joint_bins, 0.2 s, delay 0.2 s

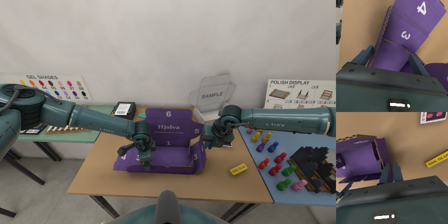R joints 87 47 -109 106 -103 59 -113, 459 -177 944, 16 13 -98, -6 -99 -14, 10. L joints 89 22 -123 98 -106 57 6, 442 98 883, 14 3 -99, 97 22 14, 98. Torso joints 494. Base. Head 0 40. Camera 111 0 1432, 77 0 -64, 0 -100 0

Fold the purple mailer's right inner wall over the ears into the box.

125 117 128 125 120 126 140 104 128 128 128 128 128 128 128 227 128 128 128 128 128 128
